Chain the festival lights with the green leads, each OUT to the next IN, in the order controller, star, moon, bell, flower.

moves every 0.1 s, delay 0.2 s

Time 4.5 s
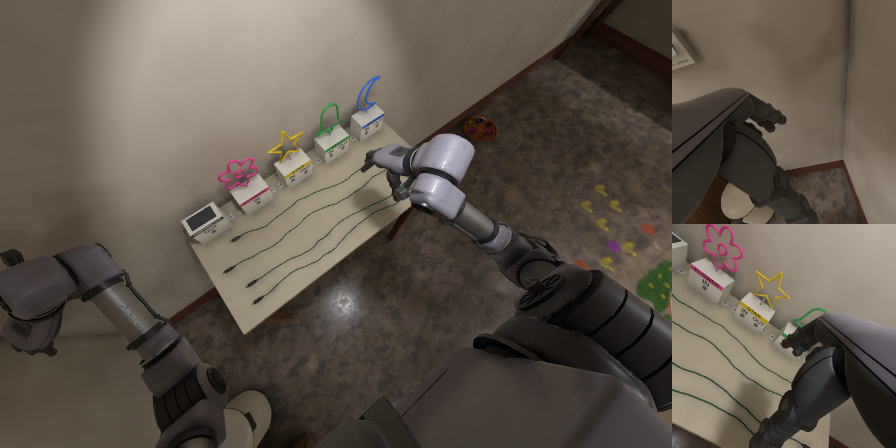C568 R530642339500600500438500578096t515488623i526605624m505606625r484606622l460602603e606636285 L353644258475595520562500578096t515512623i526395624m505394625r484394622l460398603e437634221 E462569

hold
Rm500498500
Rm500481499r501490501l500498501
Rm500456485r504458494l505476507
Rm500445462r505437467l511447495
Ri500499500m500460457r503450447l512441467
Rm500484470r501479455l507463454
Rm500496488l501491467
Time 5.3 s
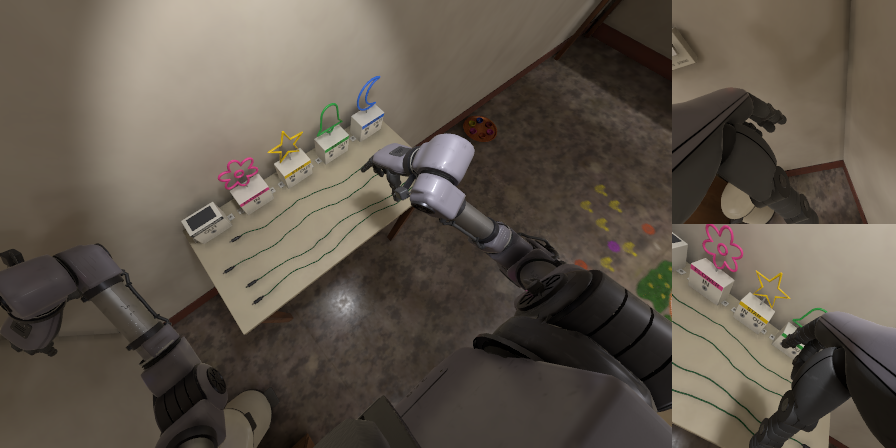C568 R530642339500600500438500578073t515488623i526605625m505547590r489542589l472547596e606636285 L353644258475595520562500578096t515512623i526395624m505394625r484394622l460398603e437634221 E462569

Ri500501500m500499494r500501493l499502485
Rm500500495l500501494
Lm500502500
Lm500519499r501511501l500502501
Lm500544485r504542494l505524507
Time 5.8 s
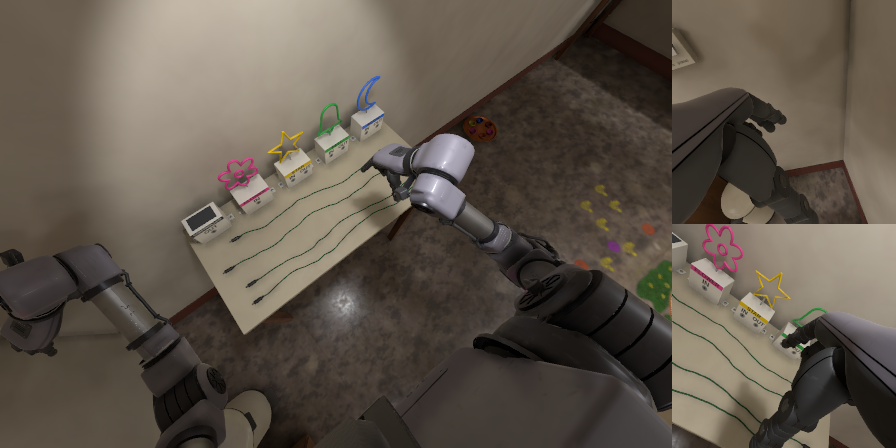C568 R530642339500600500438500578072t515488623i526605624m505544574r489540566l473538560e606636285 L353644258475595520562500578096t515512623i526395624m505394625r484394622l460398603e437634221 E462569

Lm500554462r505563467l511553495
Li500501500m500540457r503549448l512559467
Lm500517470r501520458l507537454
Lm500504488r500503480l501509467
Li500499500m500501494r500501493l499498485
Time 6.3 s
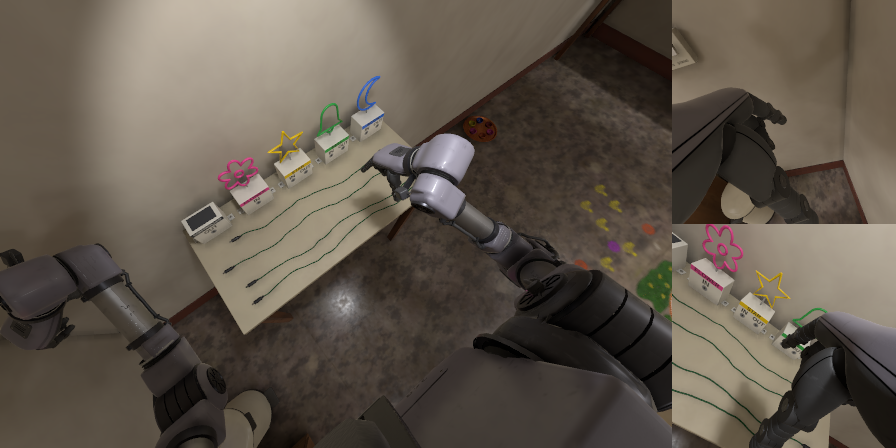C568 R530642339500600500438500578072t515488623i526605625m505544574r489540566l473537560e606636285 L353644258475595520562500578072t515512623i526396625m505455585r489460580l473461585e437634221 E462569

Li500501501m500500495r500500495l500499494
R501504503499502500500t500503501i500496501 L503503495499500499500t500497501i499508501
R502511506498505501500t500507501i499493501 L509509487497499499500t500493501i499512501
R502519507496511503500t500510501i499491501 L517516476496499498500t500490501i499512500
R503526505494518506500t500511500i499490500 L526523467495500496500t500489500i499510495
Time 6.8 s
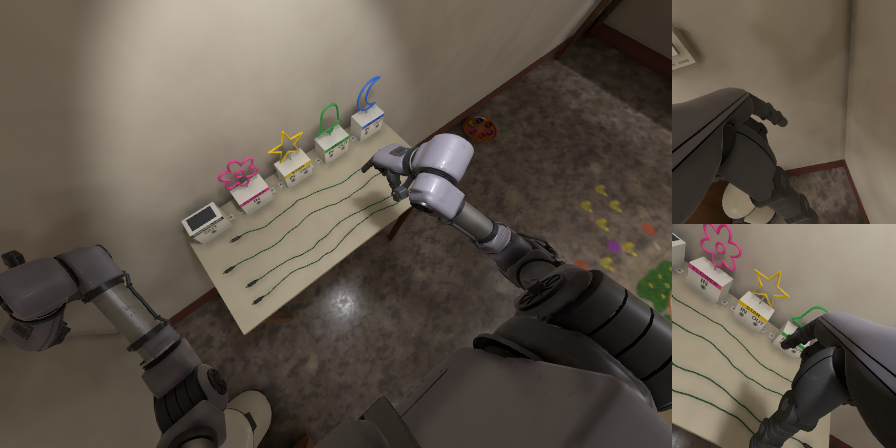C568 R530643340500600499439501579069t515489624i526602625m505544574r489540566l473537560e605636285 L354645257476595519562500578067t515511624i525401626m505457574r489460566l473462560e437635221 E462569

R503527499494522508500t500510498i499490497 L531525466497503496500t500490498i499510491
R505524493495523509500t500510493i499490493 L534523472501507497500t500490493i499509487
R506522490496524509500t500510489i499491489 L536523477504512498500t500490489i499509489
R507522488496525509500t500510486i499491487 L538526480506515498500t500490486i499509493
R506521486496524508500t500510491i499491491 L538526481507517499500t500490491i499510498
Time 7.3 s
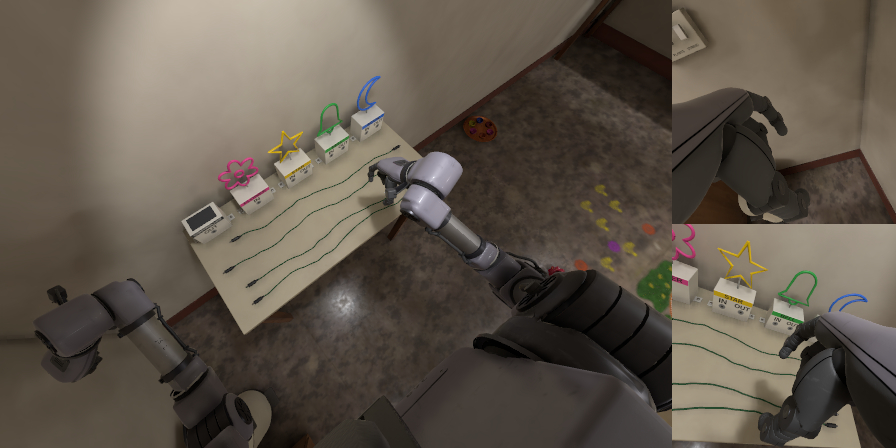C568 R531655340485599492469504595042t515507620i524584621m505544574r489540566l473537560e602642274 L369656242481597518567500574039t515493620i524420614m505457574r489460566l473463560e448646207 E462569

R507520486496524508500t500510495i499491495 L539524482508517498500t500490495i499510499
R508519485496524508500t500510499i499490499 L541521481508517498500t500490499i499505500
R508519484496524509500t500508500i499490500 L543519481508517498500t500490500i499505500
R508519483496524508500t500503500i499495500 L543516481507517497500t500499499i500503499l500500499
R508518483496524508500i500496500 L544513481507517497500t501492497i499511495m500500498r500500497l500500498
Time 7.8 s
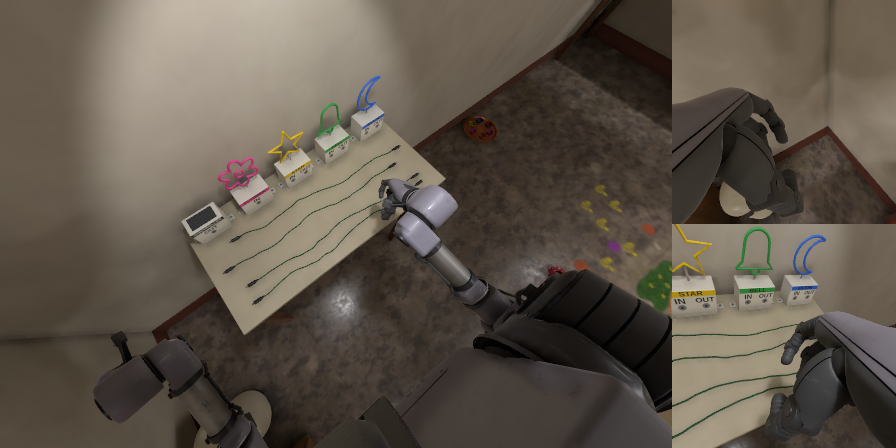C568 R534665333467594495512510599018t515523609i523569610m505544574r489540566l473537560e596647253 L390668233491594534586490550017t515477609i523433610m505457574r489460566l473463560e469653180 E462569

R507515485497520507500 L538509483507514497500t500503500i500501500m500500501r500501500l500500499
R506512488498516505500t500502500 L530506487505510497500t500500501m500500501r500500501l500500501
R503507494499509503500t500504500 L517503493503506498500t500501501i500498502l500500501
R500503498499504501500t500502499i500498499l500500499 Lt501491497i499508496m500500498r500499498l500500499
Rt501506497i500493497m500500498r500500497l500500498 L501500500t500499500i500499500m500499500r500499500l500499500
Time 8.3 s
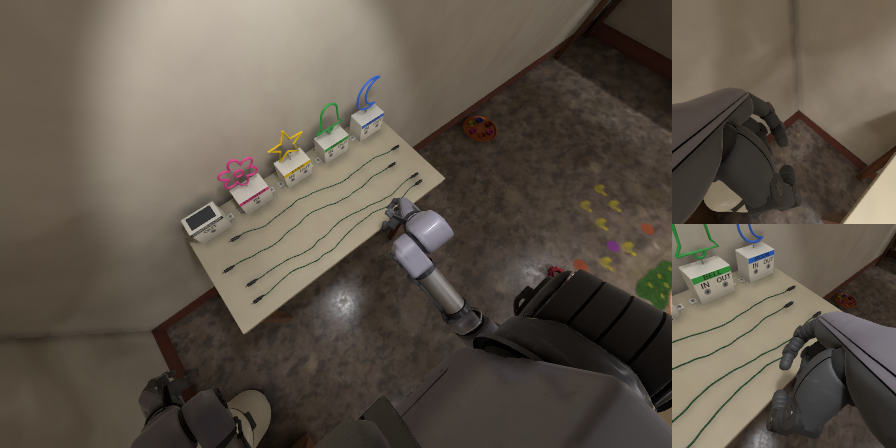C568 R537673326455589504545519587012t515526609i522563610m505544574r489540566l473537560e590648235 L410673225505589544595481526012t516474608i522437609m505457574r489460566l473463559e487649156 E462569

Rt500499500i500501500m500500501r500500499l500500499 Lt499500501m500500501r500500501l500500501
Rt500500501m500500501r500500501l500500501 Lm500500501l500500501
R500502500l500500501 L500503500
R500509501r500500501e500509500 L500510500e501509501
R500518500e500518499 L500518500e500518500
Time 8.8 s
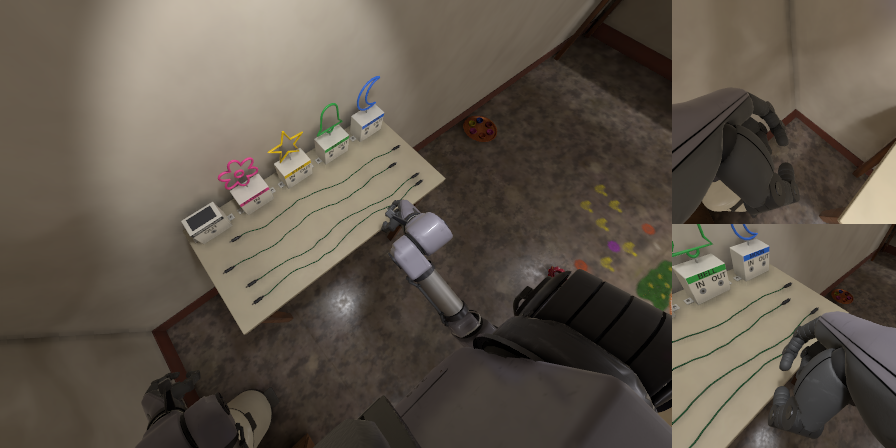C568 R538674325455589504546520587010t516529608i522563609m505544574r489540566l473537559e589648234 L411673225506589545595481525010t515471609i522437609m505456574r489460566l473462560e488648153 E462569

R500523500e500523499 L500523500e500523500
R500521500e500522499 L500521500e500522500
R500516500e500520501 L500516500e499520501
L500508500
hold
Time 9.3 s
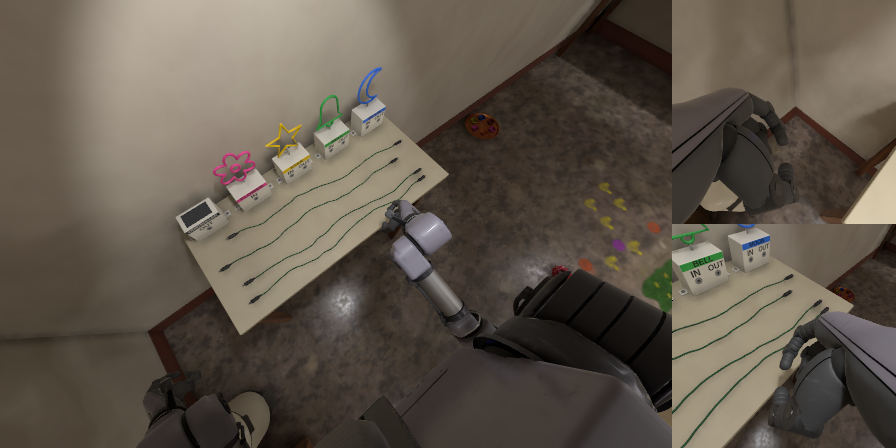C568 R537674325455589504546520587010t516529609i522564609m505544574r489540566l473537560e589647234 L411674225506589545595481525010t515471609i522436609m505456574r489460567l473462560e489647153 E462569

hold
hold
R500501500
B500500501
B501504507
B503512519
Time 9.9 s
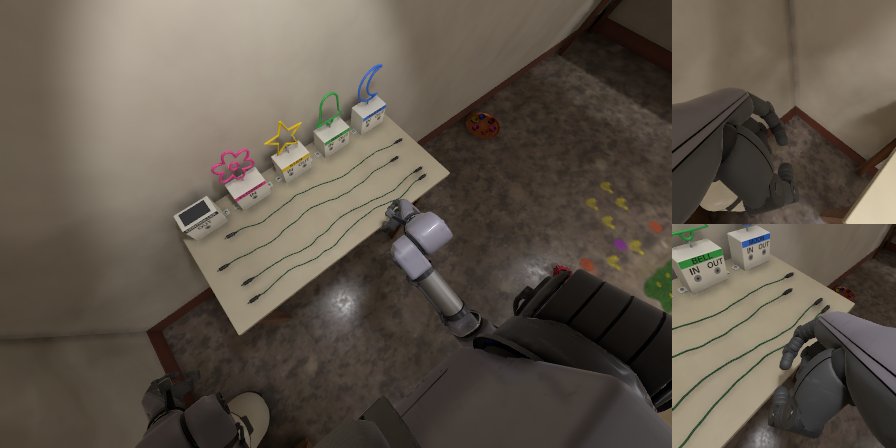C568 R537673325455589504546520587010t516529609i522564609m505544574r489540566l473537560e589648234 L411673225506589545595481525010t515471609i522436609m505456574r489460567l473462560e488648153 E462569

B505521533
B507530546
B508537558
B509542567
B509545572
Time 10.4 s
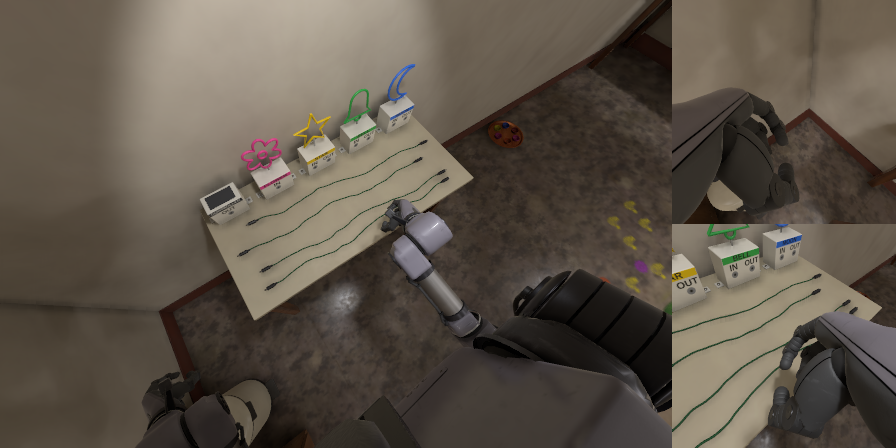C568 R538673326455589504546520587010t516529609i522564609m505544574r489540566l473537560e592648233 L411674225506589545595481525010t515471609i522436609m505456574r489460567l473462560e489648155 E462569

B510548576
B510550579
B510548576
B509545572
B508541566
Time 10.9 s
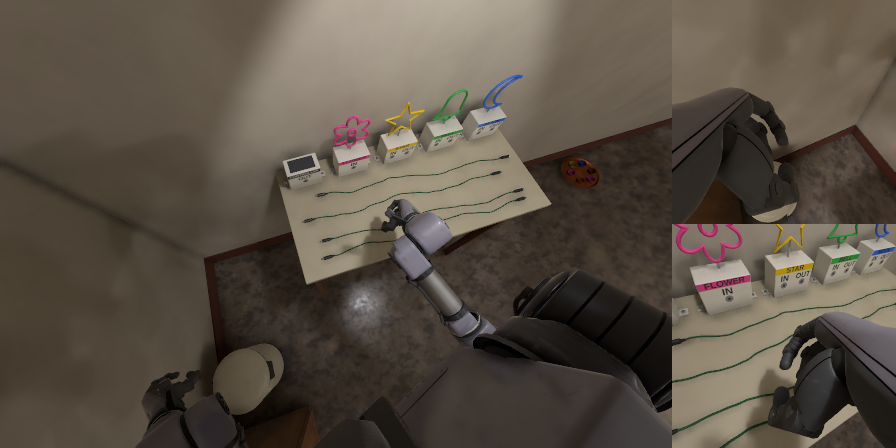C568 R537673325455589504546520587010t516529609i522564609m505544574r489540566l473537560e589648234 L411673225506589545595481525010t515471609i522436609m505456574r489460567l473462560e488648153 E462569

B507535557
B506528546
B505520533
B503512520
hold
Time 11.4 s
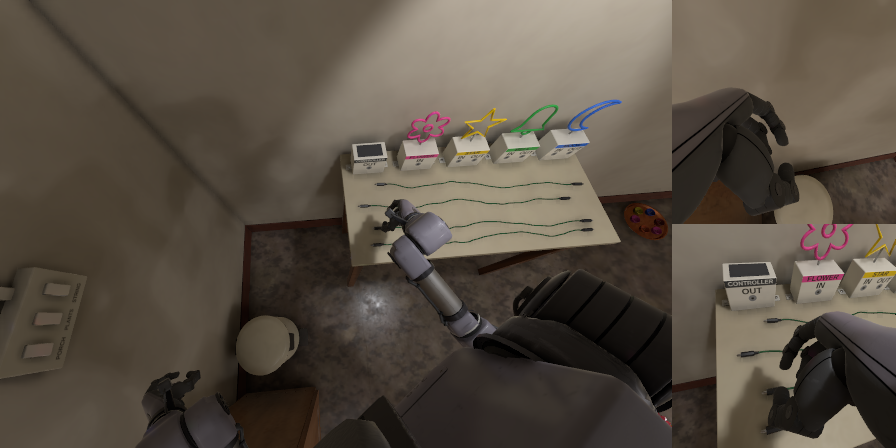C568 R537674325455589504546520587010t516529609i522564609m505544574r489540566l473537560e591648234 L411673225506589545595481525010t515471609i522436609m505456574r489460567l473462560e489648154 E462569

hold
hold
hold
hold
hold
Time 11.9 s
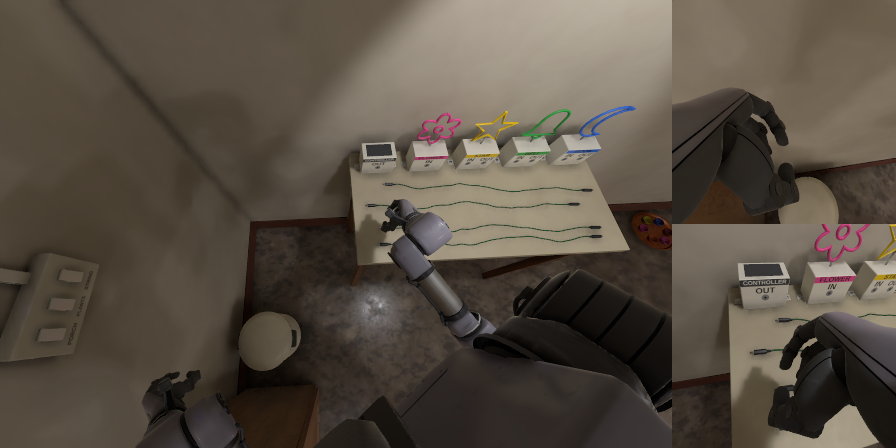C568 R537673325455589504546520587010t516529609i522564609m505544574r489540566l473537560e589648234 L411673225506589545595481525010t515471609i522436609m505456574r489460567l473462560e488648153 E462569

hold
R507504512
R514508525501499500500
R523511539502499500500
R526514545503498500500
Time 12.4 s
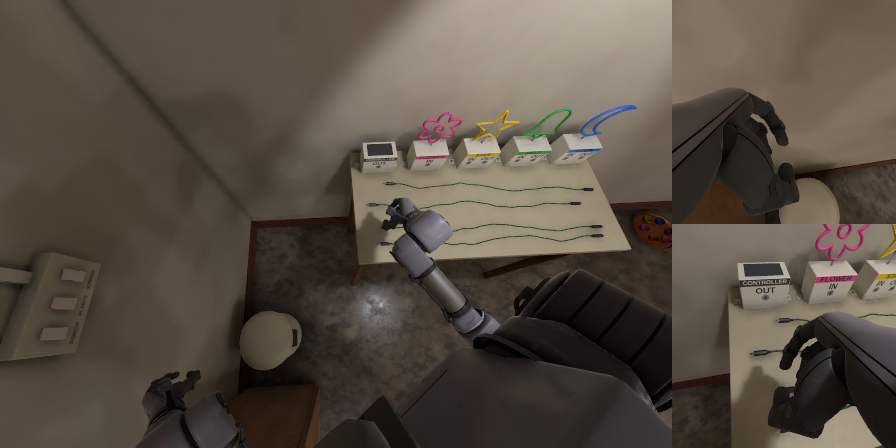C569 R539675328455589504546520587010t516529609i522564609m505544574r489540566l473537560e592647237 L411673224506589545595481525010t515471609i522436609m505456574r489460567l473462560e489648153 E462569

R526517548504498500500
R527519549505498500500
R526520549506497500500
R523521547507496500500
R518521541507497500500
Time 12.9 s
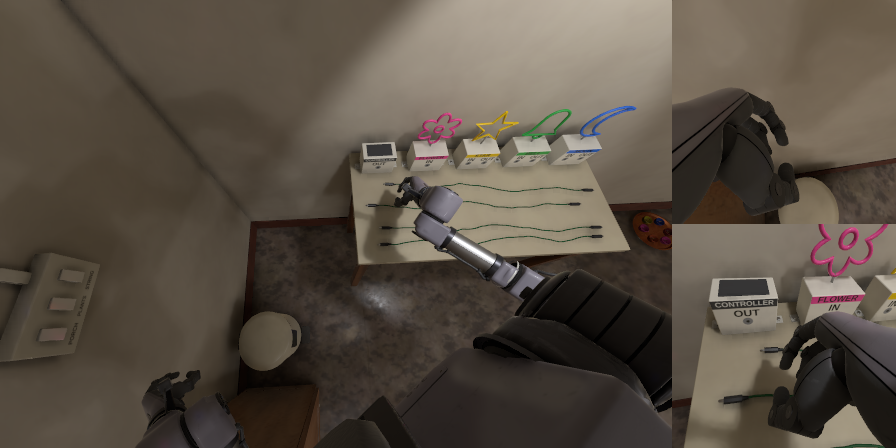C568 R552683353454589507542514590010t516529609i522564609m505544574r489540566l473537560e617635262 L411673225506589545595481525010t515471609i522436609m505456574r489460567l473462560e488648153 E462569

R513521535506497500500
R508518526504498500500
R503514517503499500500
R500509508
hold
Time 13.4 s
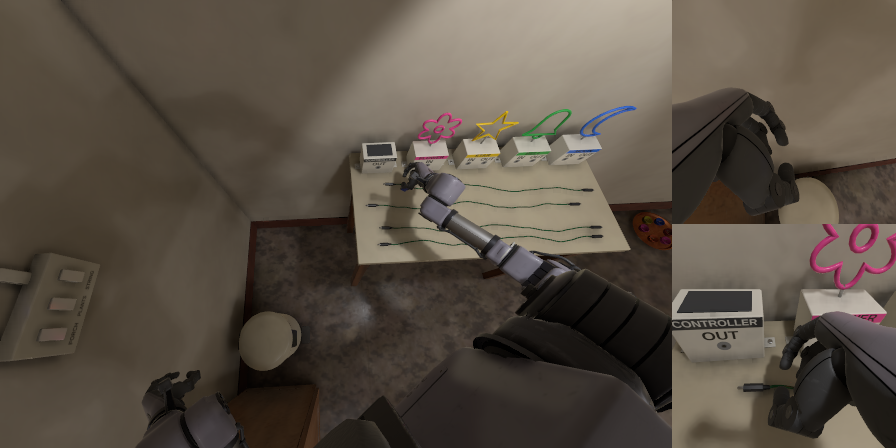C568 R559693372453587513537506593010t516529609i522564609m505544574r489540566l473537560e614635273 L411673225506589545595481525010t515471609i522436609m505456574r489460567l473462560e488648153 E462569

R500501500
hold
R499501500
R495505502
R491511504
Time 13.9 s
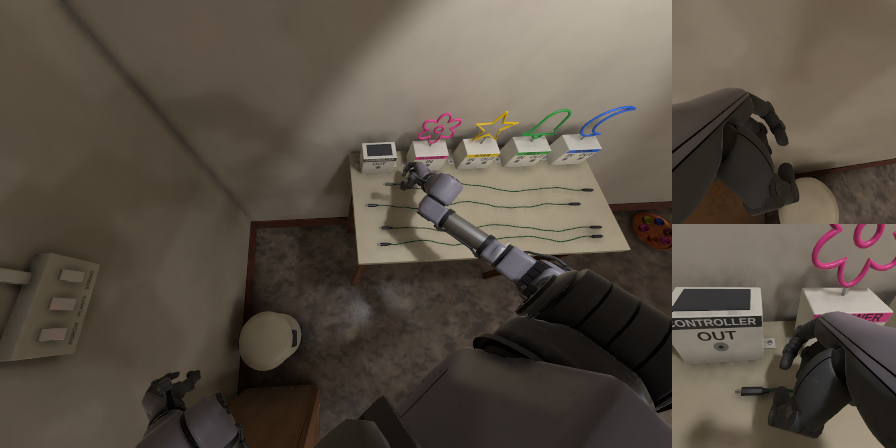C568 R559694373454587514537505593010t516529609i522564609m505544574r489540566l473537560e612636272 L411673225506589545595481525010t515471609i522436609m505456574r489460567l473462560e488648153 E462569

R489517505
R490520505
R494519504500499500500
R496517502
R499512501
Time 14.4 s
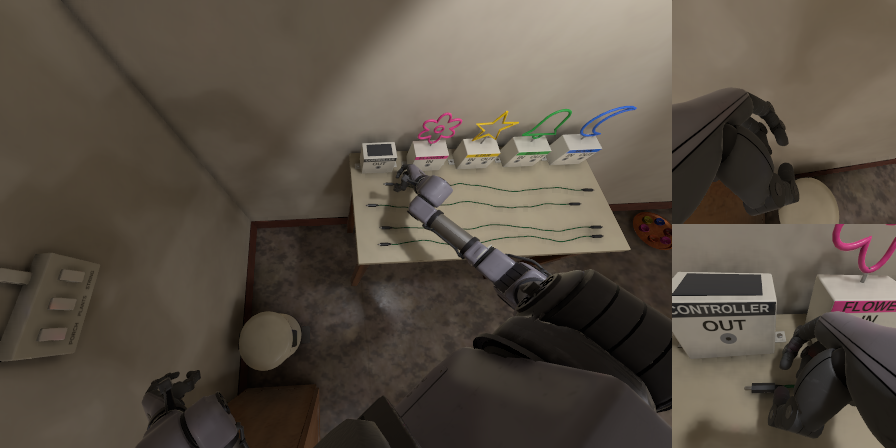C568 R555702375453587514537505593010t516529609i522564609m505544574r489540566l473537560e604641272 L411673225506589545595481525010t515471609i522436609m505456574r489460567l473462560e488648153 E462569

R500508500
hold
R500501500
hold
hold
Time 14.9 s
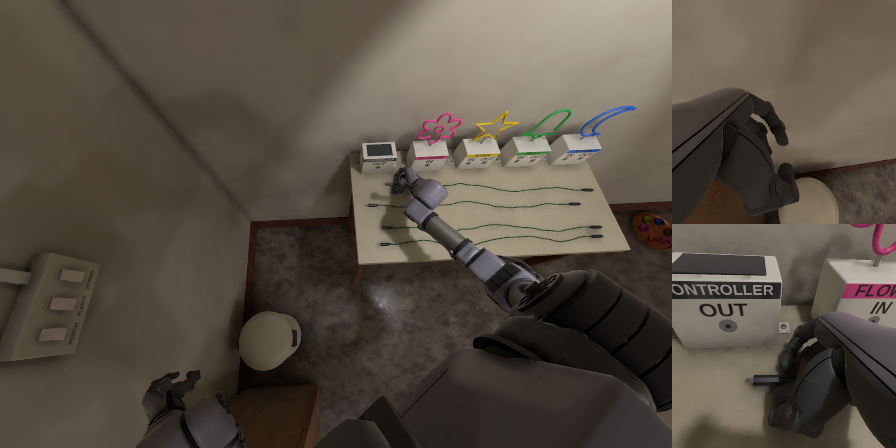C568 R554706375453587513536505593010t516529609i522564609m505544574r489540566l473537560e600643272 L411673225506589545595481525010t515471609i522436609m505456574r489460567l473462560e488648153 E462569

hold
R500501500
R500502500
R500502500
R500502500
hold
R500502500
hold
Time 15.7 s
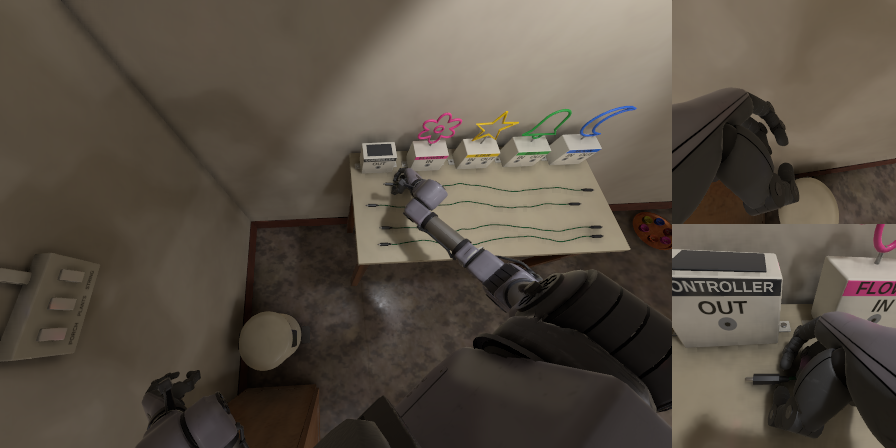C568 R554707375453587513536505593010t516529609i522564609m505544574r489540566l473537560e599644272 L411673225506589545595481525010t515471609i522436609m505456574r489460567l473462560e488648153 E462569

R500502500
hold
R500502500
R500502500
R500502500
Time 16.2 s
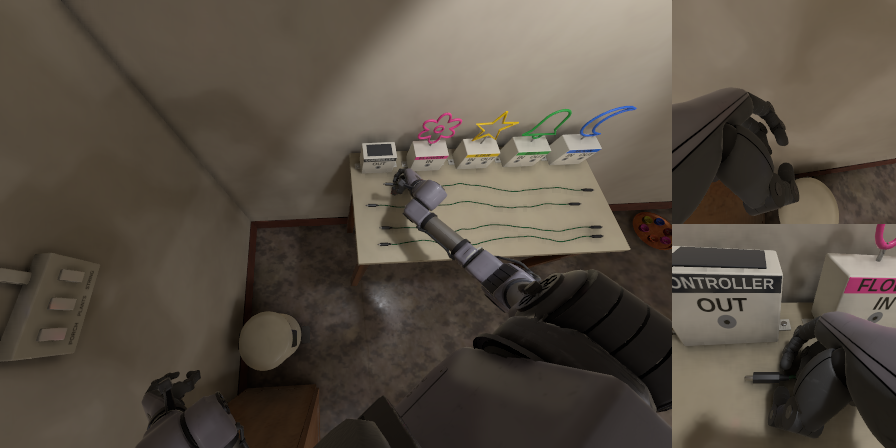C568 R554708375453587513536505593010t516529609i522564609m505544574r489540566l473537560e599644272 L411673225506589545595481525010t515471609i522436609m505456574r489460567l473462560e488648153 E462569

R500502500
R500500500
hold
Rt499500500
hold
hold
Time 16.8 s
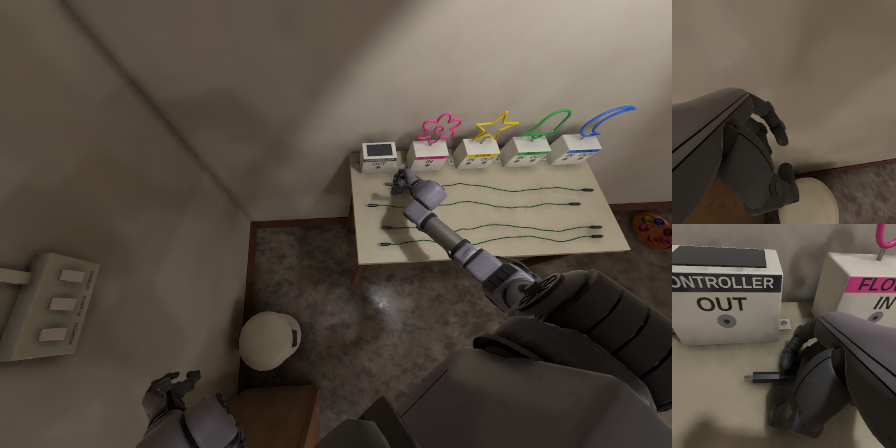C568 R554708375453587513536505593010t516529608i522564609m505544574r489540566l473537560e599644272 L411674225506589545595481525010t515471609i522436609m505456574r489460567l473462560e488648153 E462569

hold
Rt500501500i500499500
Rt500505500i500496500
Ri500495500
Ri500495500
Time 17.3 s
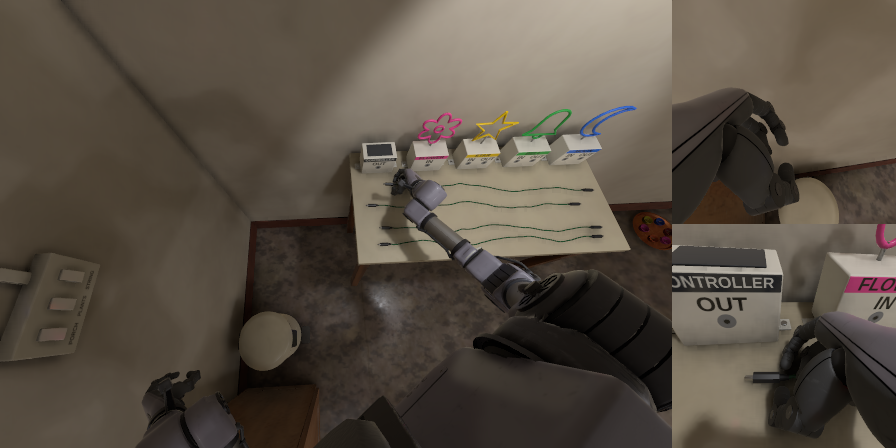C568 R554708375453587513536505593009t515529608i522564609m505544574r489540566l473537560e598644272 L411673225506589545595481525010t515471609i522436609m505456574r489460567l473462560e488648153 E462569

Rt500502500i500495500
Ri500495500
Rt500502500i500495500
Rt500500501i500498500
Rt500502499i500497498m500500499r500500499
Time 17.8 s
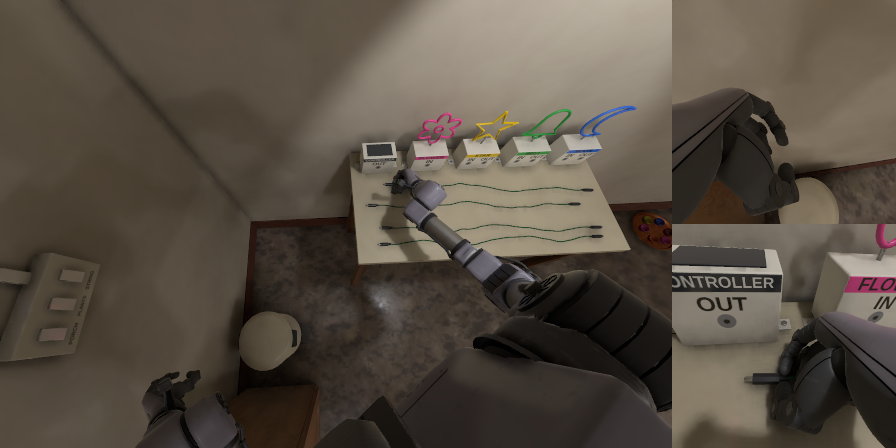C568 R554708375453587513536505593000t516535608i522555610m505544574r489540566l473537560e598644272 L411673225506589545595481525010t515471609i522436609m505456574r489460567l473462560e488648153 E462569

Rt501506497i500494496m500500497r500500497l500500498
R500502500t501509496i499492495
Rt501506498i500494497m500500497r500500497l500500497
Rt501503500i500497499m500500497r500500497
Rt501503499i500496498m500500497r500500497l500500498
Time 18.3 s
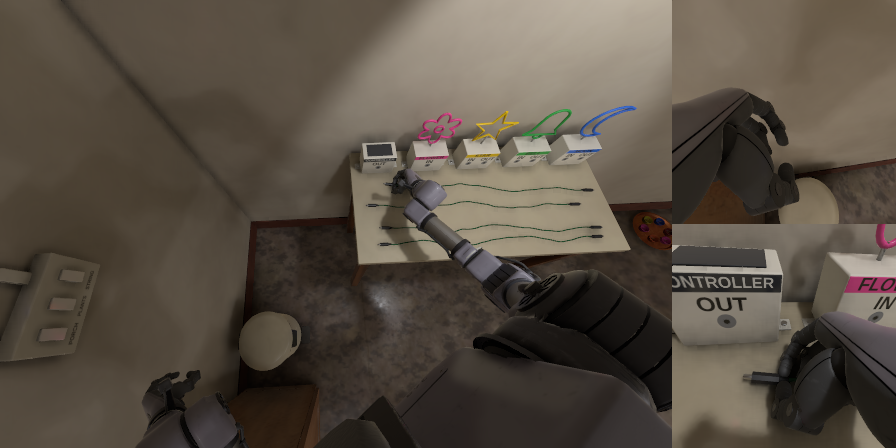C568 R554708375453587513536505593000t516536607i521553609m505544572r489540564l473537558e598644272 L411673225506589545595481525010t515471609i522436609m505456574r489460567l473462560e488648153 E462569

Rt501504499m500500497r500500497l500500498
Rt501506498i500494497m500500497r500501497l500500498
Ri500493496m500500497l500501498
Rt501507498m500500497r500501498l500501498
Rt501508497i499492495m500500497r500501498l500501498
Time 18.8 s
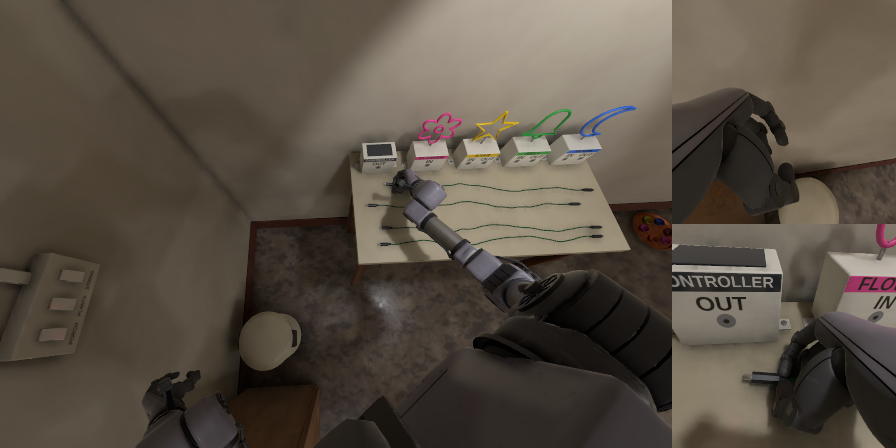C568 R554708375453587513536505593000t516536607i521553609m505544567r489541559l473537555e598644272 L411673225506589545595481525010t515471609i522436609m505456574r489460567l473462560e488648153 E462569

R500499499m500501498l500501498
R500495495m500501498r500501499
R500489490500501500500t501506498i499493496r500501499l500501499
R499483484499507501500t501503499i499496498l500501499
R496479481497514502500m500500501l500501500
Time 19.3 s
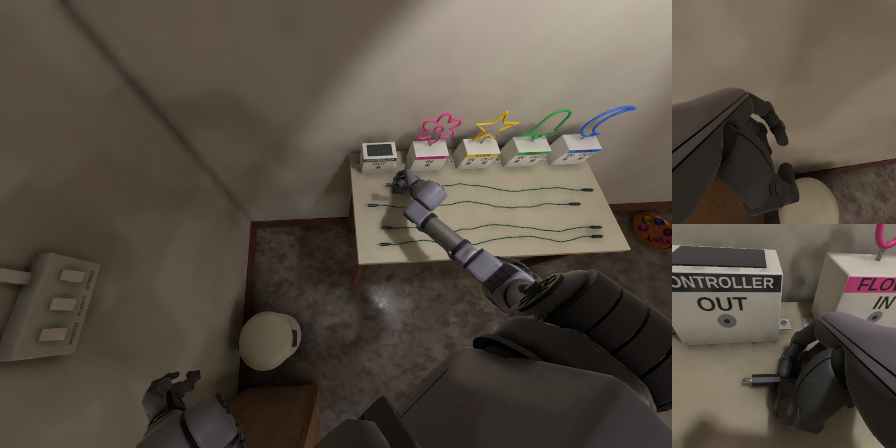C568 R554708375453587513536505593000t515537607i521553609m505545563r488542556l472539552e599644272 L411673225506589545595481525010t515471609i522436609m505456574r489460567l473462560e488648153 E462569

R493480481496520502500r500500501l500500501
R492483484495524502500t502505498i500495497
R491487487494525502500i500494497
R491489490494526502500t502506498i500493496r500500499l500500499
R490492492494527502500t502507497m500500499
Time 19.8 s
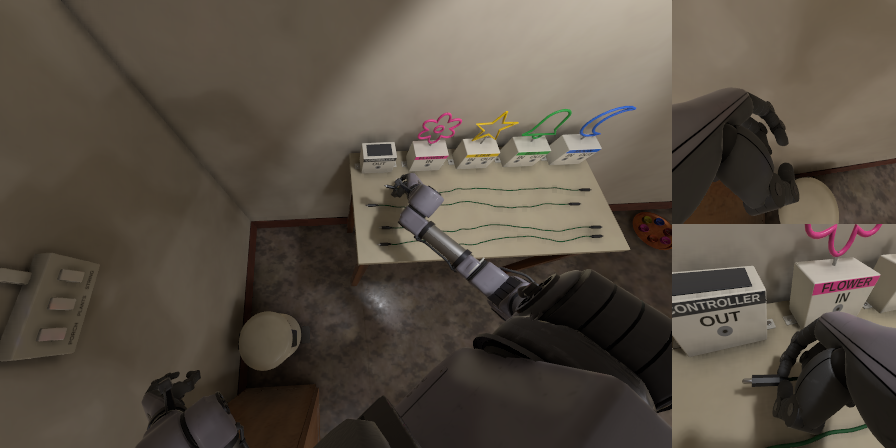C568 R553698366456587521559511580000t515537608i521553610m505545564r488543557l472540552e600645265 L411673225506589545595481525010t515471609i522436609m505456574r489460567l473462560e488648153 E462569

R490494494494527502500t502508497i499492495
R489496495494526502500
R490497497494526502500
R490498498493526502500
R489499500493526501500
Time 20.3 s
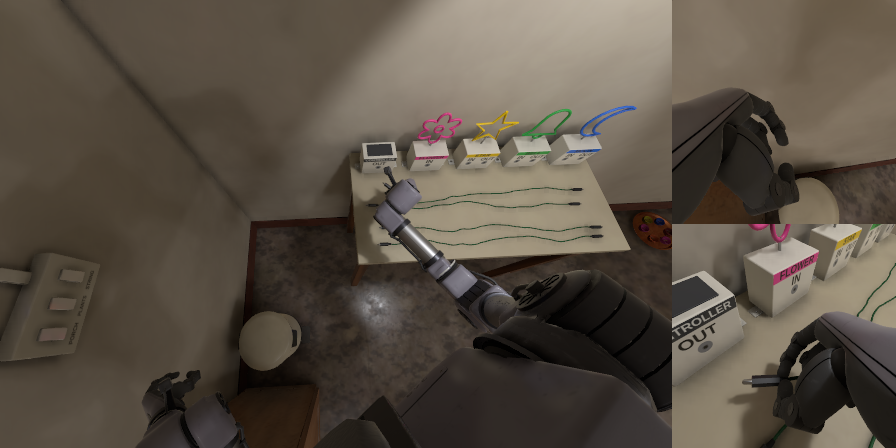C568 R548694362466589532590521538000t514537608i521552610m505545563r488543556l472540551e579651265 L411673225506589545595481525010t515471609i522436609m505456574r489460567l473462560e488648153 E462569

R489501501494526501500
R489502503494527502500i499493496
R490504505494526502500t502506498
R491506508494526502500t502505498i500494497
R492508509494523502500t502504498i500495497
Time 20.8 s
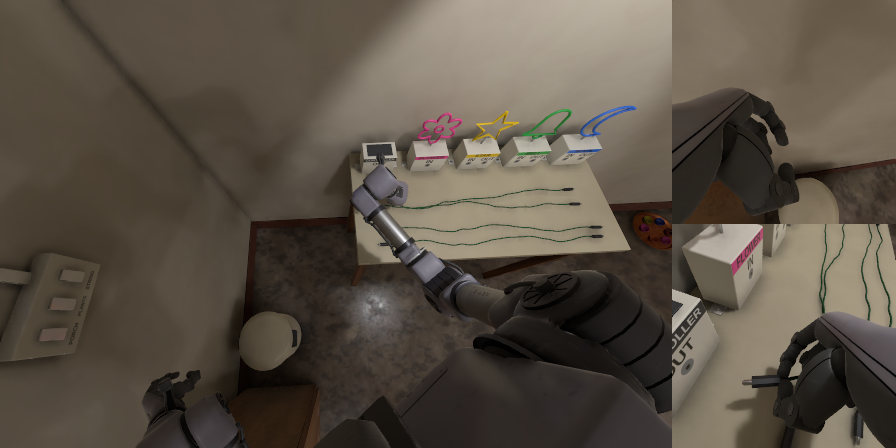C568 R544694362478591535596526495000t514538608i521552610m505545563r488543556l472540551e565651273 L411673225506589545595481525010t515471609i522436609m505456574r489460567l473462560e488648153 E462569

R493509511495519501500m500500501r500500501
R496510512497511500500t502505498i500494497
R497510513t502504498i500495497l500500501
R499507508
Rm500500501r500499501
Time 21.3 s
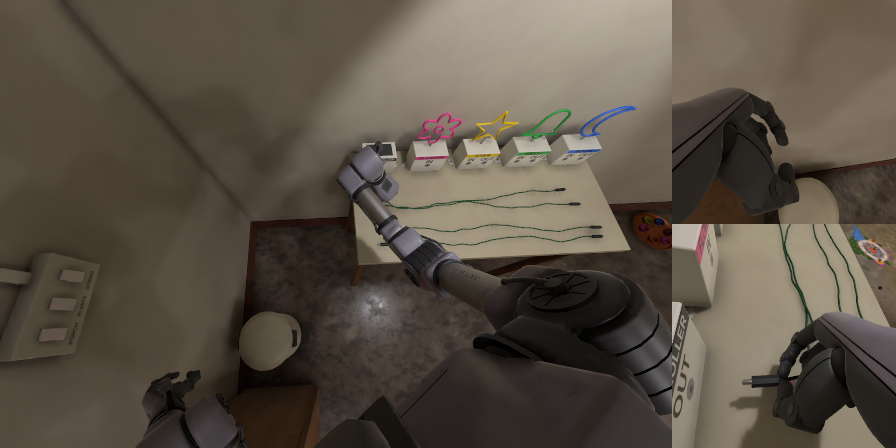C568 R540698367488594533587526458000t515537608i521552610m505545563r488543556l472540551e554646287 L411673225506589545595481525010t515471609i522436609m505456574r489460567l473462560e488648153 E462569

R500500500t501504499
hold
R500500502l500500501
R500500509501499500500
R499500516502498500500
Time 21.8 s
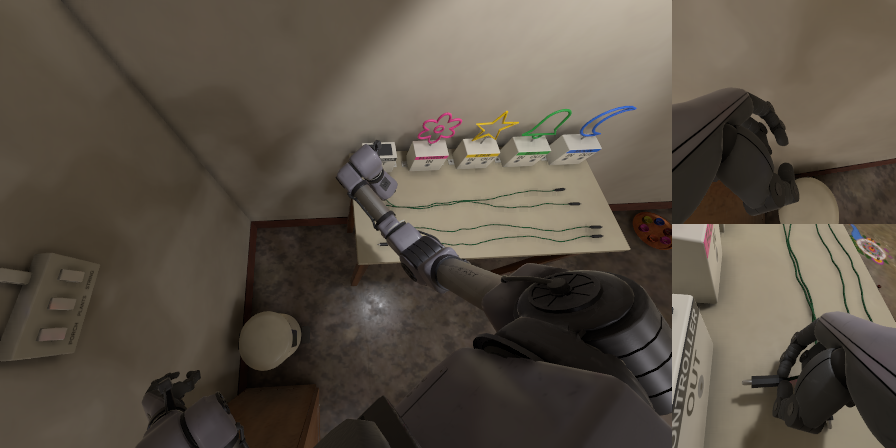C568 R540700369488594533587526458000t514537608i521552610m505545564r488542557l472540552e553645289 L411673225506589545595481525010t515471609i522436609m505456574r489460567l473462560e488648153 E462569

R499499519502498500500
R500499517501498500500
R500499513
R500500508
R499500505
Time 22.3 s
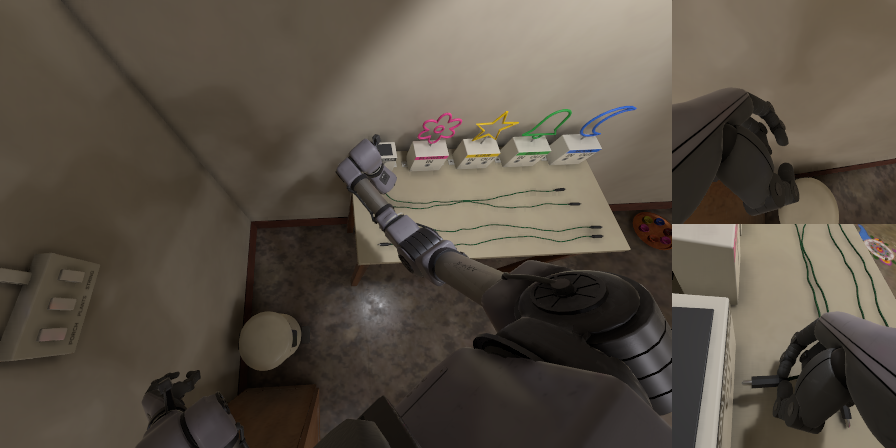C568 R540700376487593535588527461000t514537608i521552610m505545564r488542557l472540553e551642293 L411673225506589545595481525010t515471609i522436609m505456574r489460567l473462560e488648153 E462569

R499499504501500500500
hold
Rt502505498i499494497l500500499
Rt503506497i500493496m500500499r500501499
Rt503507497
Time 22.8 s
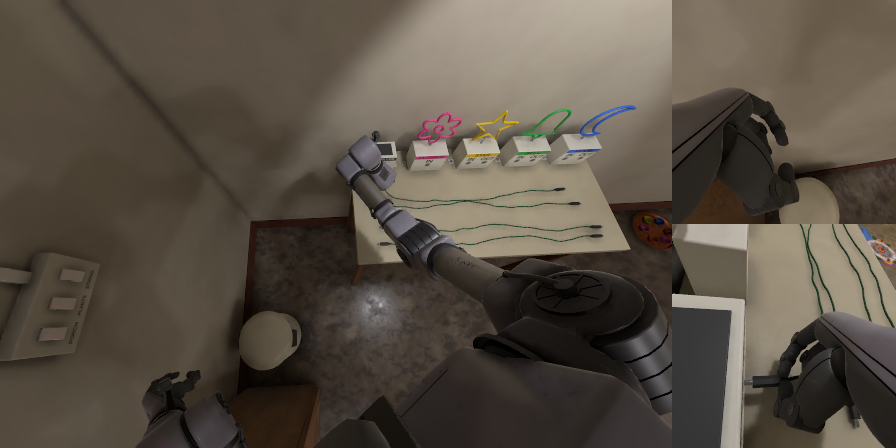C569 R540700379487593535588527461000t514537608i521553610m505545564r488542557l472540553e550641296 L411673224506589545595481525010t515471609i522436609m505456574r489460567l473462560e488648153 E462569

Rt503509496i499491494
R499498505499501500500t504514493i499486490
R498497508t504516491i499484488
R497496510t504515492l500500499
R497495512m500500499
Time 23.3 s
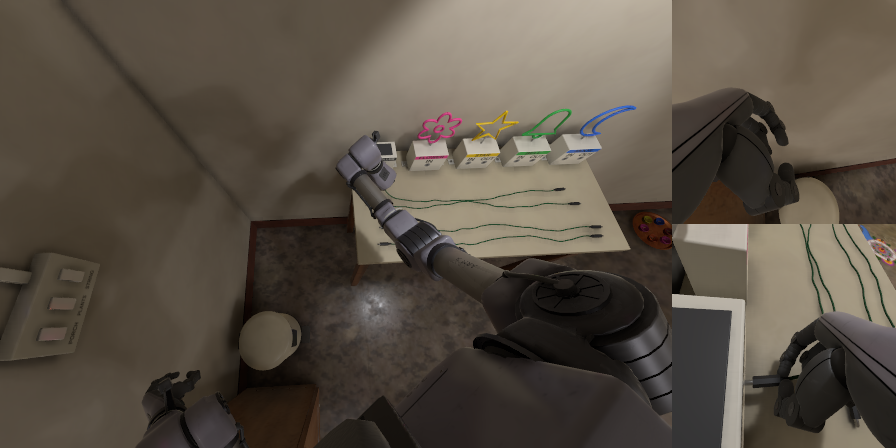C569 R540700379488593535588526461000t514539608i521553610m505545564r488543557l472540552e549641296 L411673224506589545595481525010t515471609i522436609m505456574r489460567l473462560e488648153 E462569

R496494513r500500499
R496494514
R496494514501500501500
hold
hold
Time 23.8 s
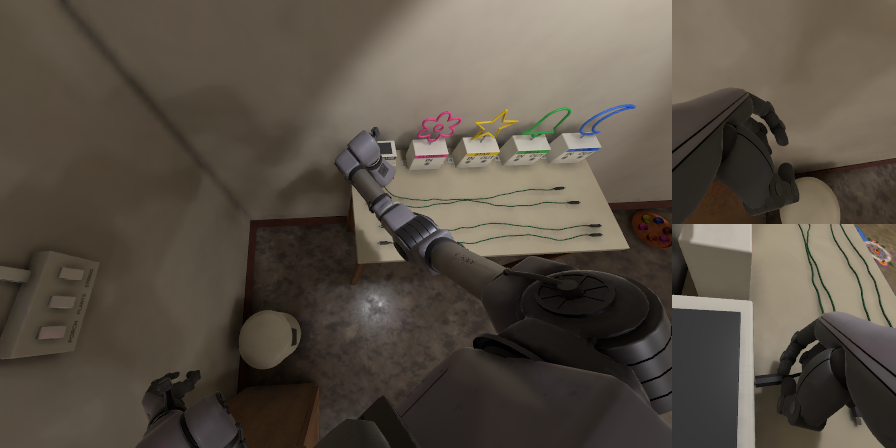C569 R539700381488594533588525460000t512542606i521554610m505545563r488543556l472540551e547638300 L411673224506589545595481525010t515471609i522436609m505456574r489460567l473462560e488647154 E462569

R497495510
hold
hold
R498497504
R499499498
R500499497
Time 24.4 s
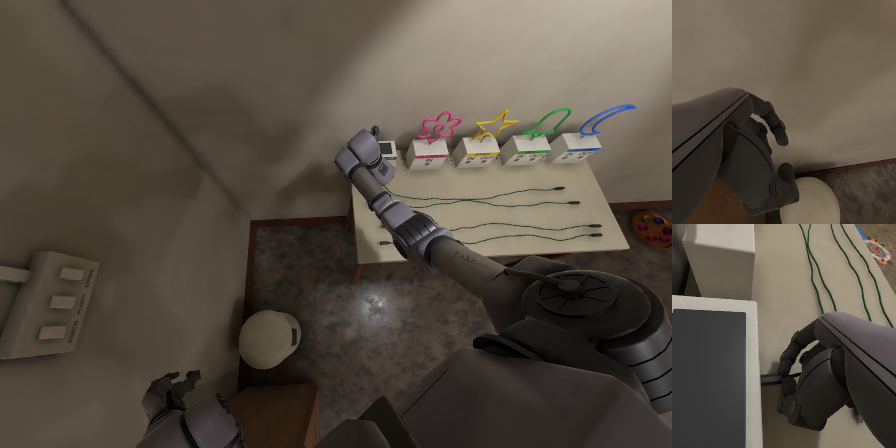C569 R539699381488593533587526459000t513542606i521554610m505545563r488543556l472540551e547638300 L411673224506589545595481525010t515471609i522436609m505456574r489460567l473462560e488648154 E462569

hold
hold
R500500500500500500500
hold
hold
hold
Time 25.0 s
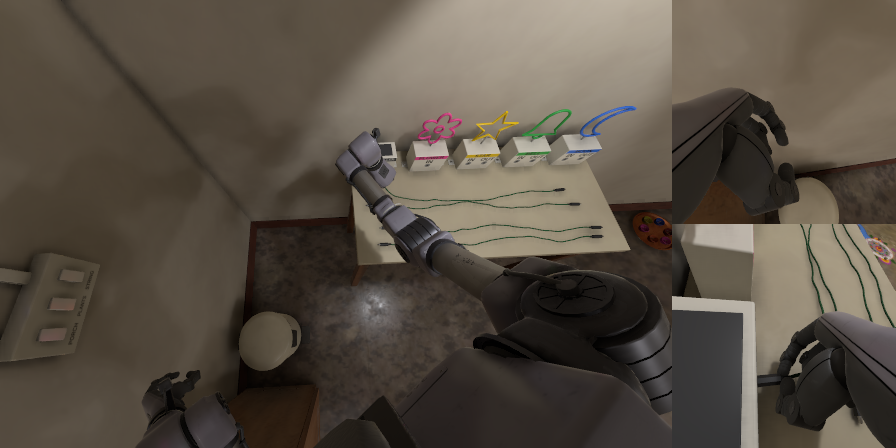C568 R539700381487593534587527460000t513541607i521554611m505545563r488543556l472540551e549639298 L411673225506589545595481525010t515471609i522436609m505456574r489460567l473462560e488648153 E462569

Ri499482488
R499500499t504509495i499487491m500500502r500499502l500500501
R499499498t503499499i500498496m500499506r500499505l500499504
Rt502491501i501508498m500497509r500498509l501498507
Rt502490501i501510499m500499508r500498508l500499506
Rt501490502i501511501m500500506l500499504
Rt500495501i500505501m500501503l500500502
Rt500499500i500501500
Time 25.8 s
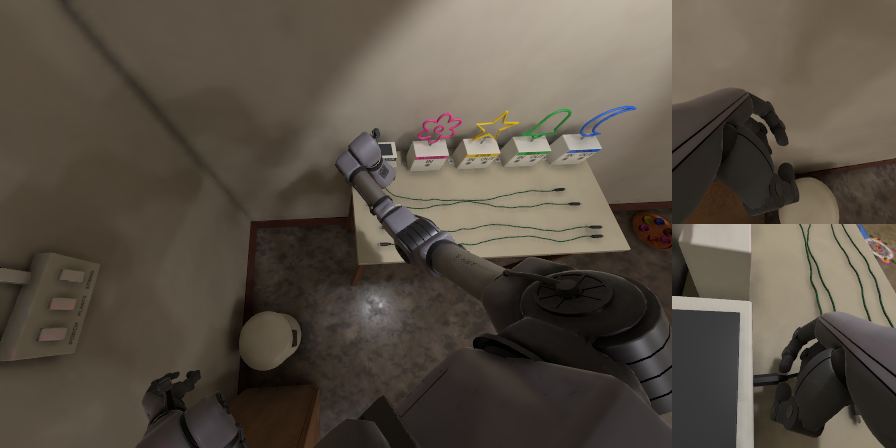C568 R539699380487593534588527460006t516532608i522562609m505543572r489540565l473538558e549640298 L411673225506589545595481525010t515471609i522436609m505456574r489460567l473462560e488648153 E462569

Ri500499500l500500501
R500498499i500499500
R500494497
R500489492500496499500
R501485486501492499500
R501483481502485500500
